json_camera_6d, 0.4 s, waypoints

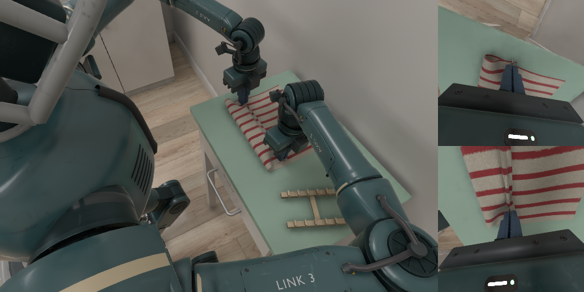R 160 22 671, 2 54 84, 84 -47 28, 2. L 71 -138 777, 3 54 84, 83 -48 29, 2. Base. Camera 705, -1 -55 -84
{"right": {"position": [0.160, 0.022, 0.671], "rotation": [-0.548, -0.699, 0.459, 0.837, -0.469, 0.284], "gripper": 0.002}, "left": {"position": [0.071, -0.138, 0.777], "rotation": [-0.558, -0.688, 0.464, 0.830, -0.480, 0.285], "gripper": 0.002}, "base": [0.000, 0.000, 0.000]}

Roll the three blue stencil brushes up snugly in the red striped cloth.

{"right": {"position": [0.141, 0.034, 0.668], "rotation": [-0.547, -0.696, 0.465, 0.837, -0.465, 0.288], "gripper": 0.003}, "left": {"position": [0.051, -0.130, 0.775], "rotation": [-0.558, -0.692, 0.457, 0.829, -0.478, 0.289], "gripper": 0.003}, "base": [0.000, 0.000, 0.000]}
